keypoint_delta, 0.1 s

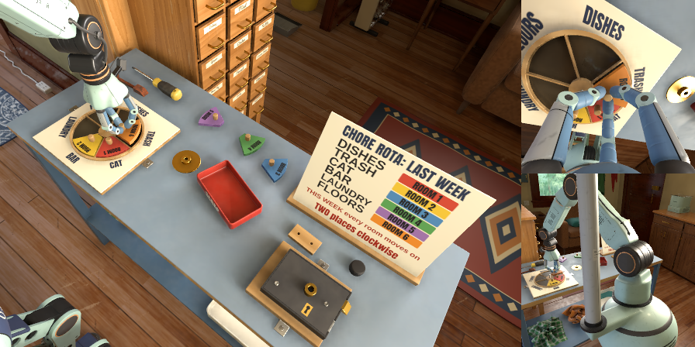R -295 672 585, 9 100 -2, 73 -8 -68, 9, tips 0 -13 146, 10 5 147, -11 6 146. Base. Camera 724, 7 83 56, 100 -8 0

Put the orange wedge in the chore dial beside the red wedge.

R500507500506499494494500506t500507497i491494495m508495496
